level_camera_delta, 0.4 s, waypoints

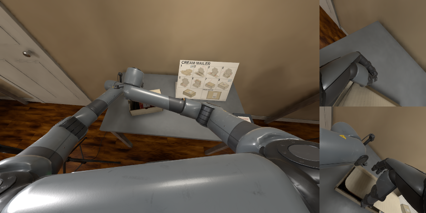R -140 521 429, 2 100 -8, -17 8 98, 90, tips 17 -7 123, 28 100 125, 6 100 125, -17 100 121. L -204 662 577, 80 55 24, 59 -62 -52, 0, tips 16 -41 123, 24 -52 124, 6 -51 124, -13 -51 121. Base. Head -6 58. Camera 1524, 0 85 53, 100 0 0

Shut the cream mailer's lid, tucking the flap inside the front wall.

R499511508482500497501t500501500i500501500m500500500r500499500 L500500500t501497499i500503499m500500499r500500500
